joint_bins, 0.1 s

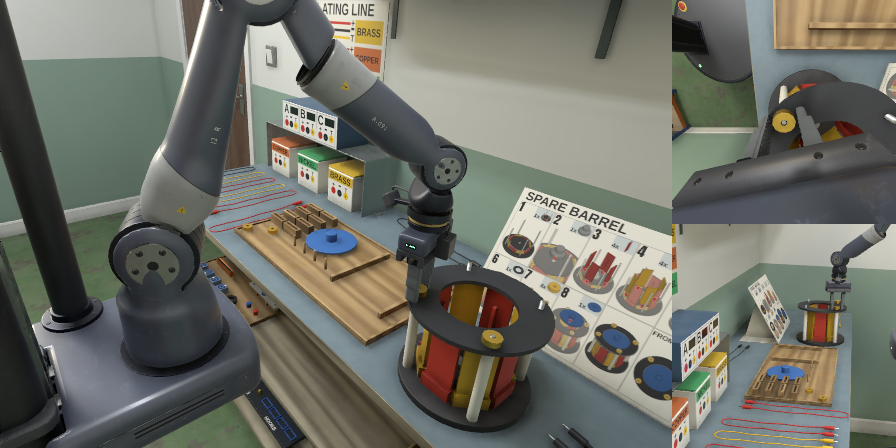R joints 27 29 98 0 53 -134, 417 -182 189, 0 0 -100, 96 29 0, 37. Torso joints 569. Base. Camera -73 -557 605, 56 70 -45, 79 -61 4

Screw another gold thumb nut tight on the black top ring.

128 128 128 128 128 97 85 128 128 128 128
